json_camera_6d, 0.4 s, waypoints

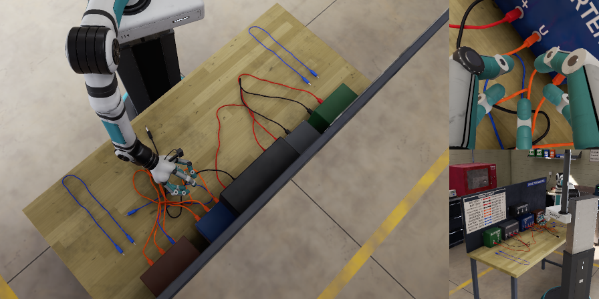R -130 119 1260, 71 50 50, -56 83 -3, 46, tips 0 -31 147, 30 -9 147, 18 25 147, -18 25 147, -29 -10 147. Base. Camera 1351, 4 -31 -95
{"arm": {"position": [-0.130, 0.119, 1.260], "rotation": [0.432, 0.254, -0.865, -0.556, 0.830, -0.034], "gripper": 0.046, "thumb": [0.000, -0.031, 0.147], "index": [0.030, -0.009, 0.147], "middle": [0.018, 0.025, 0.147], "ring": [-0.018, 0.025, 0.147], "little": [-0.029, -0.010, 0.147]}, "base": [0.000, 0.000, 0.000]}

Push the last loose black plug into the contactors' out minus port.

{"arm": {"position": [-0.170, 0.075, 1.271], "rotation": [0.629, 0.047, -0.776, -0.164, 0.984, -0.074], "gripper": 0.046, "thumb": [0.000, -0.031, 0.147], "index": [0.030, -0.009, 0.146], "middle": [0.018, 0.025, 0.147], "ring": [-0.019, 0.026, 0.147], "little": [-0.030, -0.010, 0.147]}, "base": [0.000, 0.000, 0.000]}
